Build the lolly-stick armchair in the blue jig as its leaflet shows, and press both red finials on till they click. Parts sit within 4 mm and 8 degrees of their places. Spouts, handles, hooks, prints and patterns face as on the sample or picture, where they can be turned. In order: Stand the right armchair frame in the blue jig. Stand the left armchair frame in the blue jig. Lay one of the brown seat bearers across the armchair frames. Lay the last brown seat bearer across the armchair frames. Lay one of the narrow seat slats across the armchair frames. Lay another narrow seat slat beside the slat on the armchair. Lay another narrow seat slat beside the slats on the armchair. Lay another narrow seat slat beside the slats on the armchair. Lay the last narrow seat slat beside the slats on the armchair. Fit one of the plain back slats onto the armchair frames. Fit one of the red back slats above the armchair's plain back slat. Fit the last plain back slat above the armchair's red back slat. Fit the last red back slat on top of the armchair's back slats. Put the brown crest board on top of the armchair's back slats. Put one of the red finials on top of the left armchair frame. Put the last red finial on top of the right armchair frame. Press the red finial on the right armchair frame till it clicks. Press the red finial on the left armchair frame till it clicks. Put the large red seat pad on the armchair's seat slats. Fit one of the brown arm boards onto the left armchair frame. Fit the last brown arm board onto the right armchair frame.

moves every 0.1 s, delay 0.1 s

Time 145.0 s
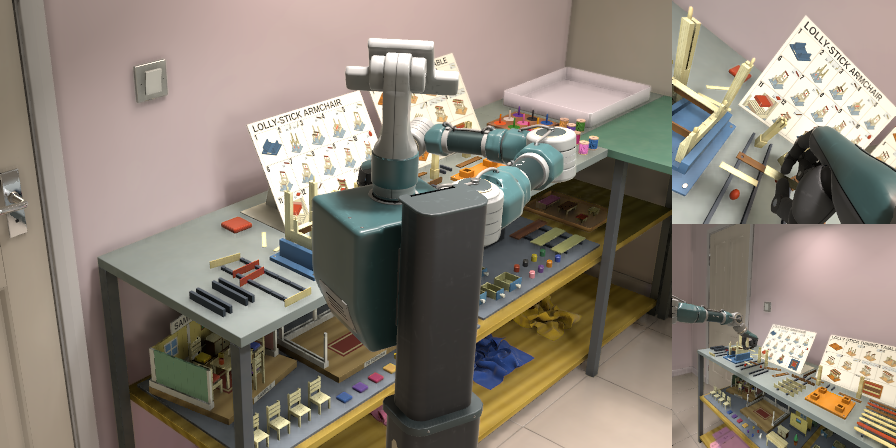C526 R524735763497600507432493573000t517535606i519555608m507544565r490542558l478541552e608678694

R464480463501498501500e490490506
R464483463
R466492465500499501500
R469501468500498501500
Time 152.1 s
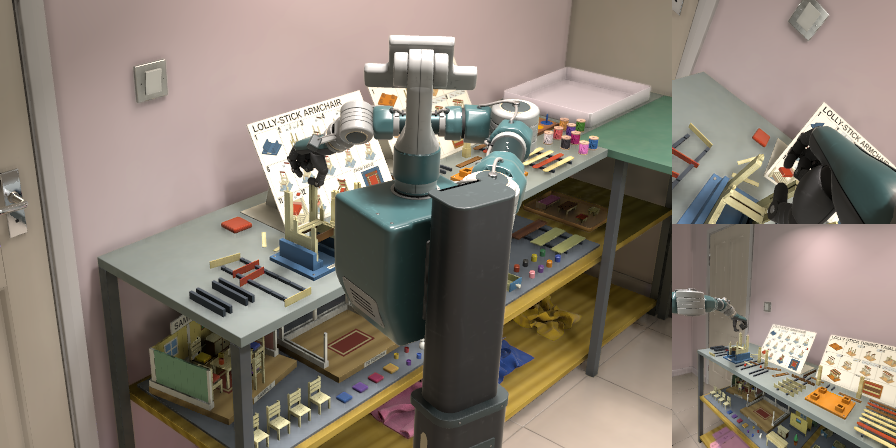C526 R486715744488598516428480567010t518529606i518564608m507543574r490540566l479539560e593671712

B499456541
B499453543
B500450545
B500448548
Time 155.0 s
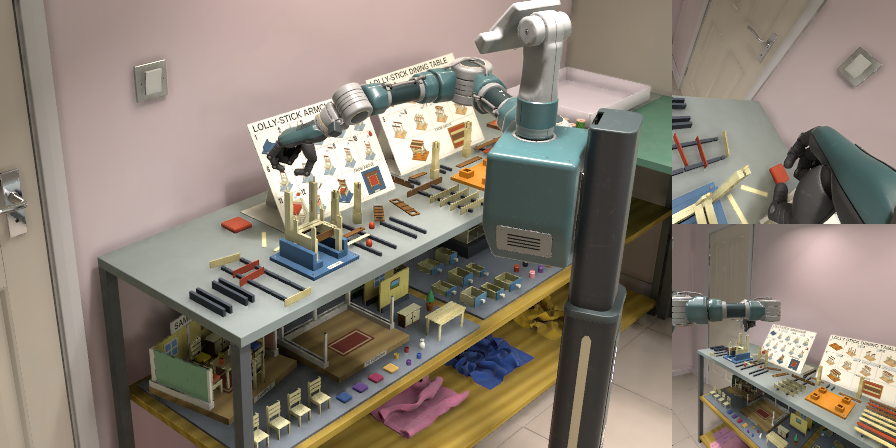C526 R476715754481598506403480513010t518529606i518564608m507543574r490540566l479539560e581671790

R494505504500497498500
R489511507500495496500
R486519510500493494500
R483529512501491493500
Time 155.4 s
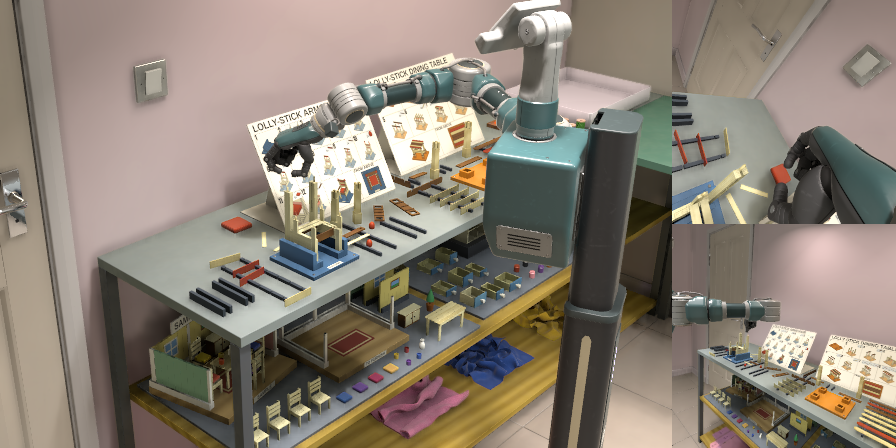C526 R474718756484599505402484509010t518529606i518564608m507543574r490540566l479539560e579671790

R481539514501491493500
R481545513501491493500e478515491
R482547513501491494500e476515489
R484544511502492495500e478519488
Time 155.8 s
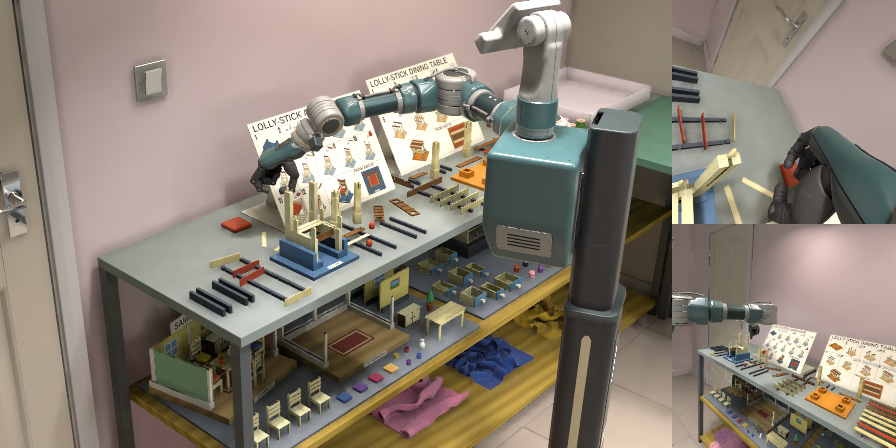C526 R466733762495600504400495496010t518529606i518564608m507543574r490540566l479539560e571676787

R487541509502493495500e481522488
R491533506501495496500e485518489
R494527505501497498500e487515491
R497518502
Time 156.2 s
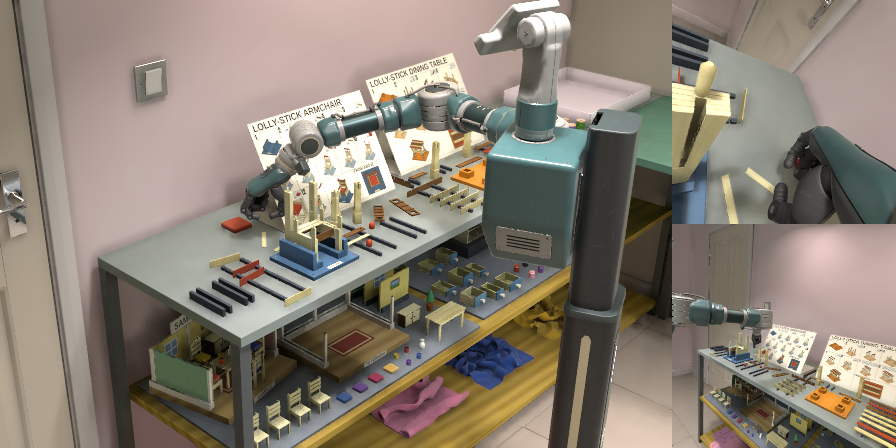C526 R461751766502600505401503486010t518529606i518564608m507543574r490540566l479539560e563684782

R500513500501499500500
R500504499
hold
hold
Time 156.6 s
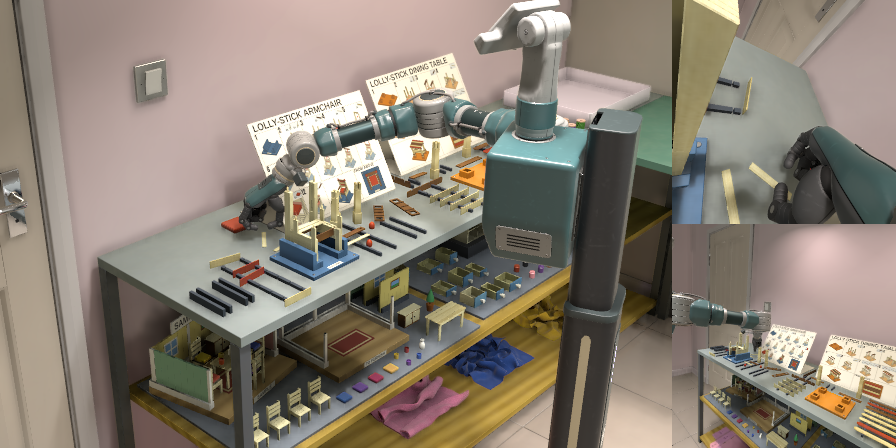C526 R460757767503600506401504484010t518529606i518564608m507543574r490540566l479539560e561687780

hold
R501501498
R502502497499500500500
R502504496498500499500
R502504496498500499500
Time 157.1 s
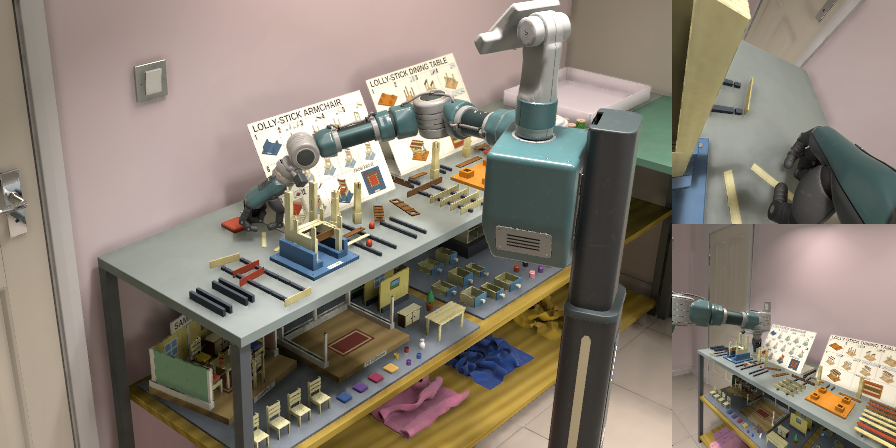C526 R460758767503600505401503484010t518529606i518564608m507543574r490540566l479539560e561687780

R501504495498500499500
R501504495498499500500
R502504496498499500500
R502504497498500499500
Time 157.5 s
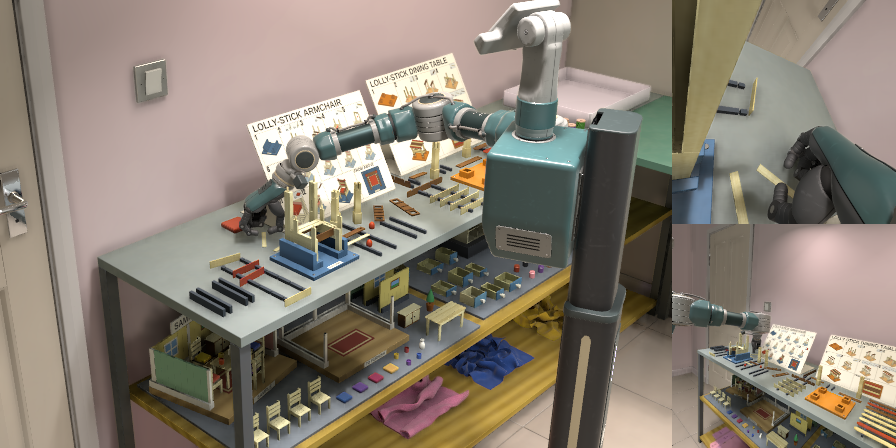C526 R460760765504600502402504483010t518529606i518564608m507543574r490540566l479539560e561689780

R502505497
R501505497
R501505498
R501504499
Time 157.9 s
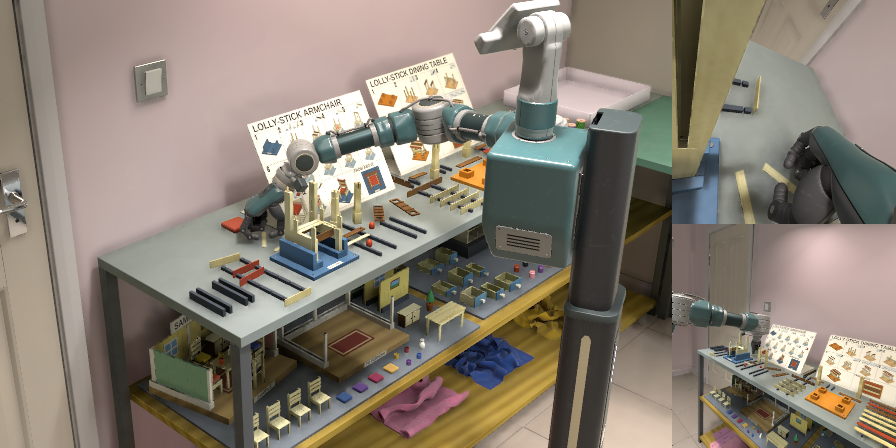C526 R461762765505600501402505483010t518529606i518564608m507543574r490540566l479539560e561690780

R501504499
R500503499
R500502499
R501501499
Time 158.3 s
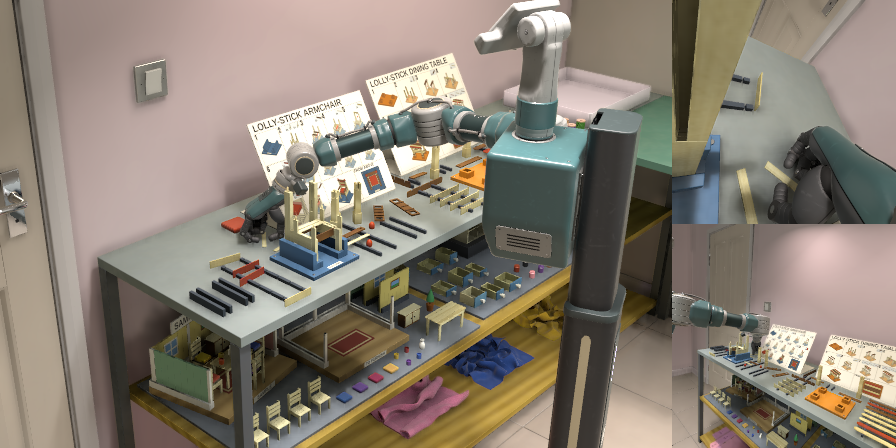C526 R461764765505600501402505483010t518529606i518564608m507543574r490540566l479539560e561691779

R501501499
R501502499
R501499499
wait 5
Rt500501500i500499500
R501500498t500505500i500495500
hold
Ri501495500
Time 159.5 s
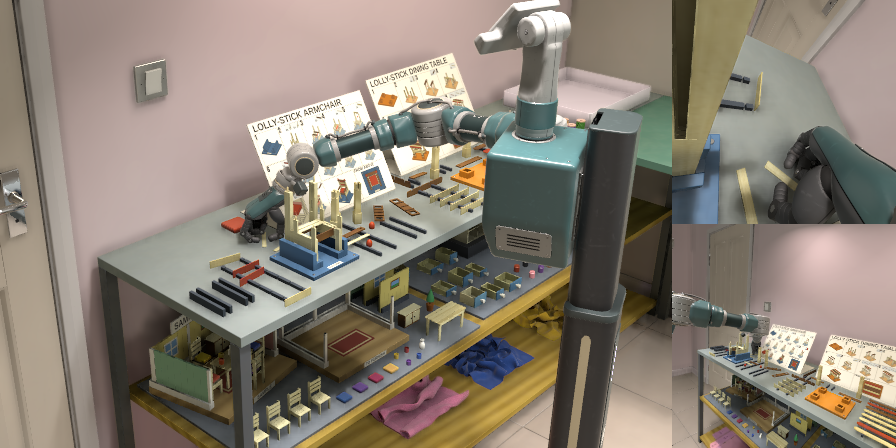C526 R461764765505600501402505483008t518530606i518563608m507543574r490540566l479539560e561692779

Rt500502500i501495500
Ri501495500
Rt500502500i500495500
Rt500503500i500496500
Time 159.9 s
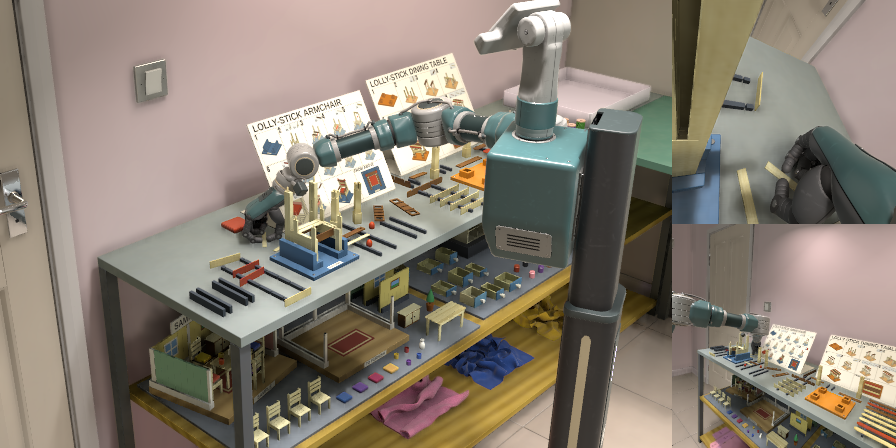C526 R461764765505600501402505483000t518535606i519556608m507543574r490540566l479539560e561692779

Rt500501499i500499499r500500499
Rt501503497i501497498m500500497r500500497l500500498
Rl501500497
R500500499t500505498i500496499m500500497r500500497
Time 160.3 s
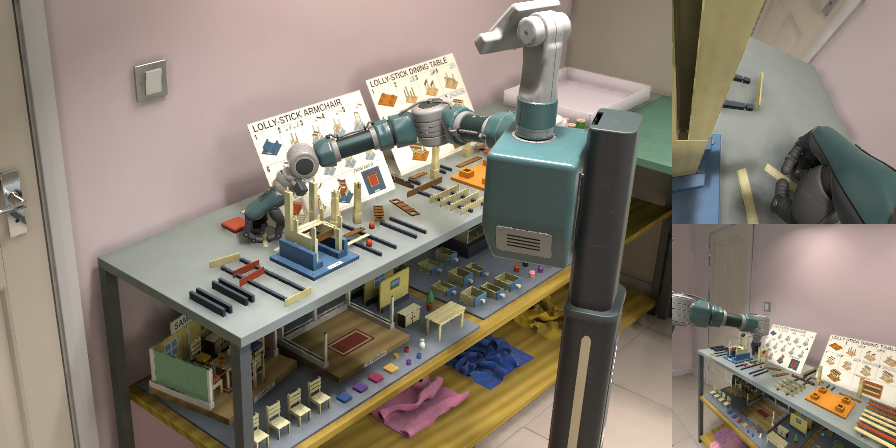C526 R461765765505600501402505483000t518534607i519555608m507543574r490540565l479539559e561692779

Rm500500497r500500497l501501497
Rm500500497r500500497
Ri501496498m500500497r500500497l500500498
Rm500500497r500501497l500500498
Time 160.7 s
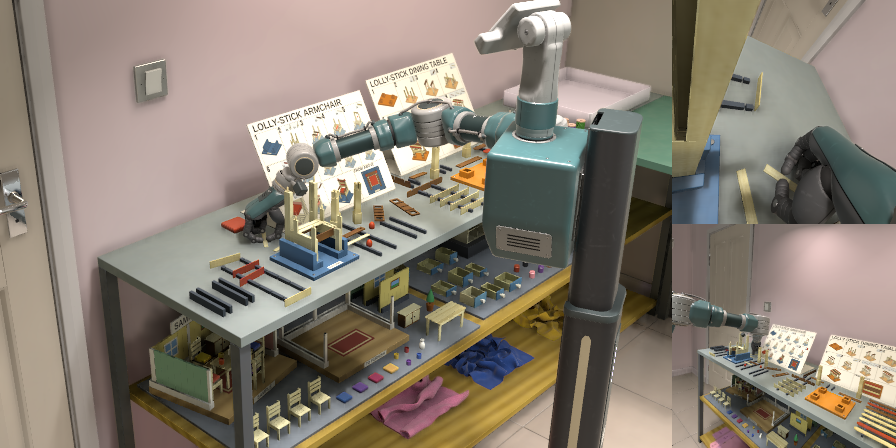C526 R461764765504600501402505483000t517534607i519555608m507544569r490540561l479540555e560692779

hold
Rm500500497l500501498
R501497498
R501492498m500501498r500501499l500501499
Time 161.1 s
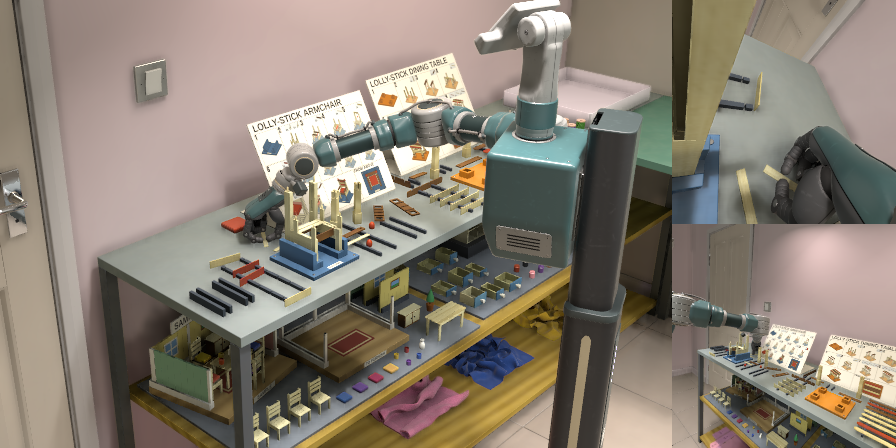C526 R461764765504600501402505483000t517534607i519555608m507544566r490541559l479540553e560692779

R502481498
R503471498500501501500
R506462495500503501500
R510455491500506500500
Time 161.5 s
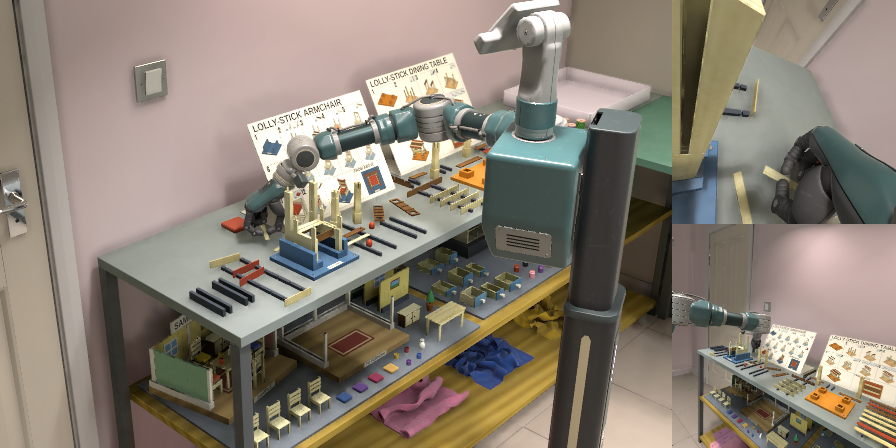C526 R461758765504600501401504484000t517534607i519555608m507545564r490542558l478541552e562688781

R513450488500509500500e511471509
R514449487500510501500e512471508
R515449486500510501500e511474506
R516449486500511501500e512475505
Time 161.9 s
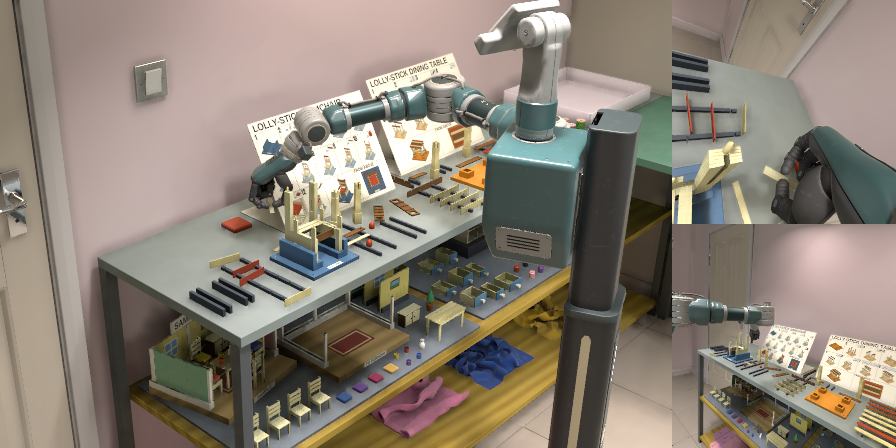C526 R466738761503600500400503495000t517534607i519555608m507545564r490542558l478541552e567677785

R518453485500512501500
R520458483500513501500
R522468480500515501500
R524477478501518501500
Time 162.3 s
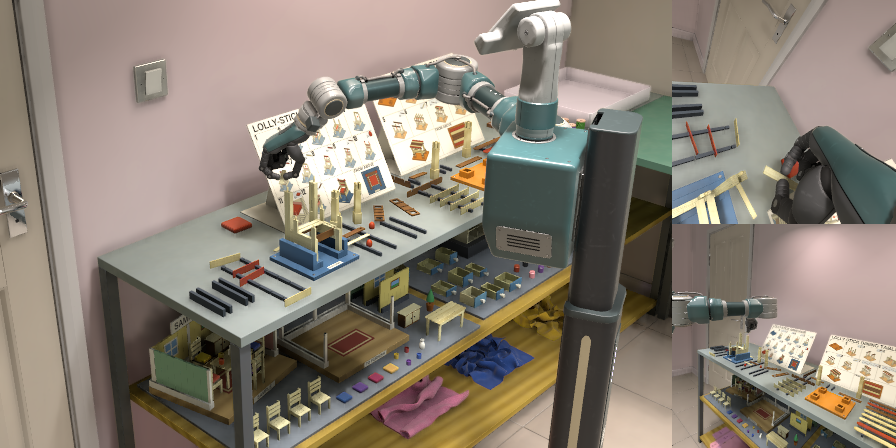C526 R473718755501600500401501513000t517534607i519555608m507545564r490542558l478541552e572667787

R526487477501519501500
R526494476501519501500
R526505476501518501500e494494496
R525516477501518501500e491499496
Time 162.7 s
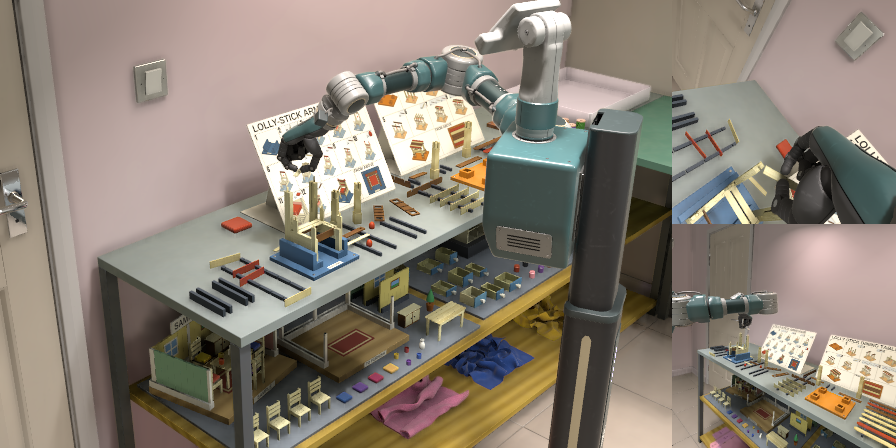C526 R483711746498600501408498539000t517534607i519555608m507545564r490542558l478541552e573663786

R523527479501517501500e487505495
R520534482501515501500e485510494
R515534485500511501500
R511529489500508500500
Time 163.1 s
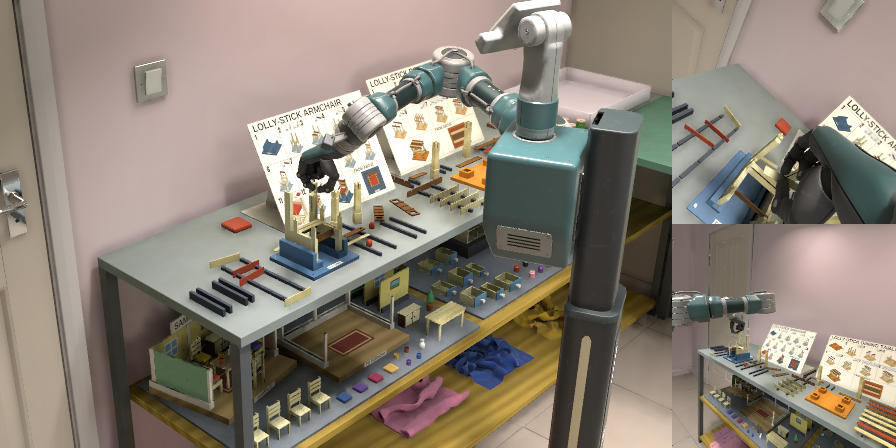C526 R493721737496600503420495560000t517534607i519555608m507545564r490542558l478541552e568664784

R508521492500505500500
R505514494500503500500
R503507497501502500500t502505497i500497498
hold
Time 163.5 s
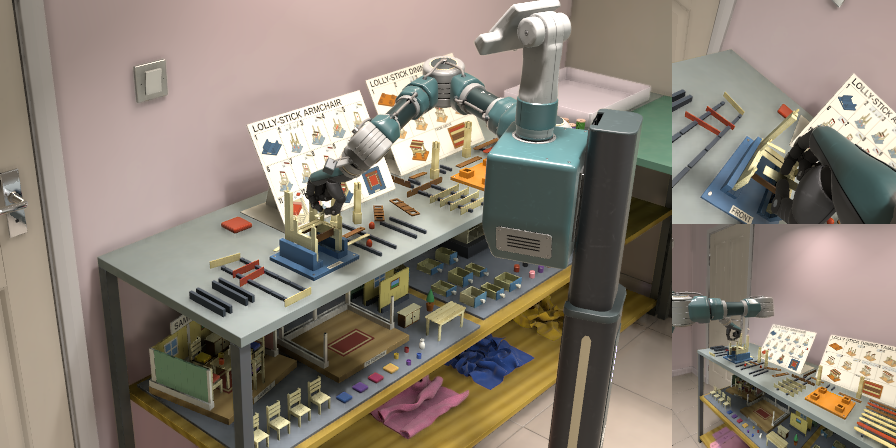C526 R496731734496600503426495567000t517534607i519555608m507545564r490542558l478541552e564669782

hold
R497501500504498504500
R492503503507497508500
R489509507505498506500
